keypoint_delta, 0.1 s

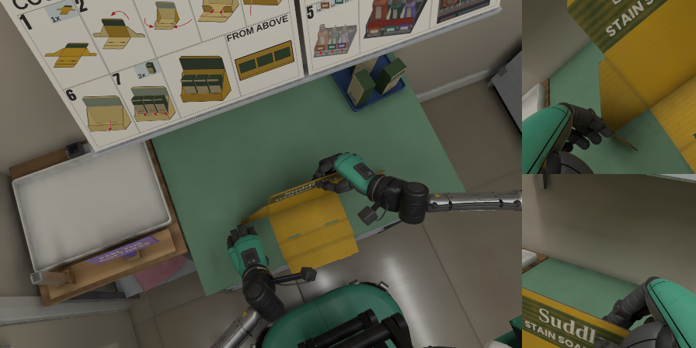R 133 971 245, -53 84 -5, -41 -21 89, 0, tips 16 42 123, 22 53 125, 6 51 124, -12 48 121, -27 49 109. L -16 1078 99, -1 100 5, 34 5 -94, 80, tips 15 0 124, 21 -94 125, 4 -94 125, -12 -95 121, -28 -95 107. Base. Camera 1134, 0 97 26, 100 0 0

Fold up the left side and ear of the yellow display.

R499508501503500498503501498t497531483i497476487m498492495r501495497l500500500 L471496533505495484502504493t499499501i500500500m500500500r500500500l500500500 B500500500
